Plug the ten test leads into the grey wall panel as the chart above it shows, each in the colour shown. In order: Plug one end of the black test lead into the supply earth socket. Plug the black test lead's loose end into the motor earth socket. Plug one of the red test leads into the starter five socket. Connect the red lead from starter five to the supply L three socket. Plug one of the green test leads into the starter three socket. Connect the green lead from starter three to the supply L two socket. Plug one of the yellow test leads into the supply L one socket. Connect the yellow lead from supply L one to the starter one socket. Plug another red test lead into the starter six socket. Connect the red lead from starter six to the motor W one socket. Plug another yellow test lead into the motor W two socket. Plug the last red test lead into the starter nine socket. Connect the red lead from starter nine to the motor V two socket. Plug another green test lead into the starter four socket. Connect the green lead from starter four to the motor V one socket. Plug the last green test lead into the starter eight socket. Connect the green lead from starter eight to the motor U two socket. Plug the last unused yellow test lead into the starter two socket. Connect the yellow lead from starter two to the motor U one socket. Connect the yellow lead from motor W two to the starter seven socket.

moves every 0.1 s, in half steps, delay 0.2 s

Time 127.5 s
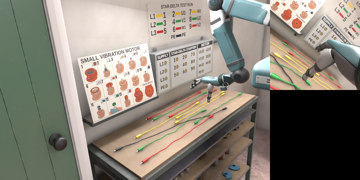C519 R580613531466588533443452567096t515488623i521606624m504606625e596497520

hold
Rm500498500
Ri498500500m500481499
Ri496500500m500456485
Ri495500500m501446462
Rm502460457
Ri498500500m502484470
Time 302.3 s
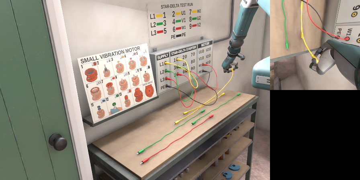C519 R659609616560570538420552530001t518535606i518557608m507545563e650487535

R488480528489456480500t500507497i502492495
R488480528489456480500t500508496i502491494
R488480530488456482500t500505498i501494496
R488480530488454482500
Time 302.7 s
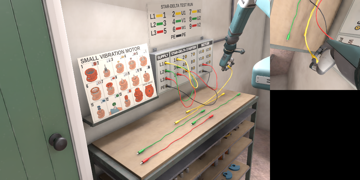C519 R656604623556565552424566500001t518535606i519557608m507545563e648488536

R485480533488454482500
R479482538490456485500
R467490553491462489500
R453498564494470492500i501493496
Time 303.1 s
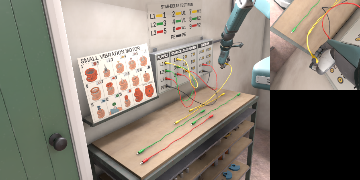C519 R652600630545563563439573470001t518535606i519557608m507545563e646492538

R455506558499482496500t500506498
R466506542501492498500t500507497i502492495
R476504527500496500500t500508496i502490494
R483502518t500505498i501493496
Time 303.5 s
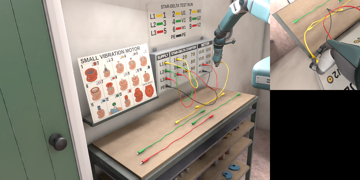C519 R643600642535564569449575457001t518535606i518557608m507545563e643504543

R491502510502498501500
R497502503
hold
hold
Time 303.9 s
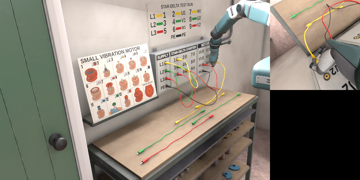C519 R640601645534563569450575456001t518535606i518557608m507545563e642507544

R492500508499492498500
R486502515497486495500
R488506515499490498500
R493508509
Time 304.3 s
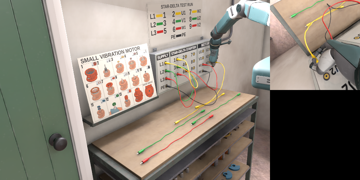C519 R639601646532563570452575454001t518535606i518557608m507545563e641510544

R496506505500498500500
R495504505
R495502505
R495498505
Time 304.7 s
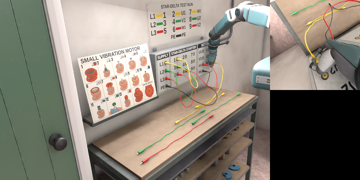C519 R638602648530564571455575452001t518535606i518557608m507545563e640514545

R495496503502498501500i501493496
R495494503504498499500t499507497i502492495
R495494503t499509496i502491494
Rt499510495i502490493
